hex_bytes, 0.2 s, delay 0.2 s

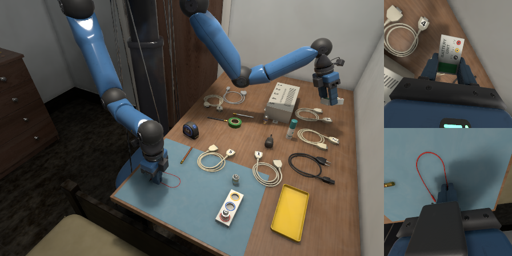R -124 680 532, 0 100 0, -45 0 -89, 4. L 579 531 830, 36 90 -26, 19 -34 -92, 44. Base. Camera 692, 0 64 77, 100 0 0

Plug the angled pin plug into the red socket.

82F8107407D886E801FFF6709CC8087457848E0A43800800800
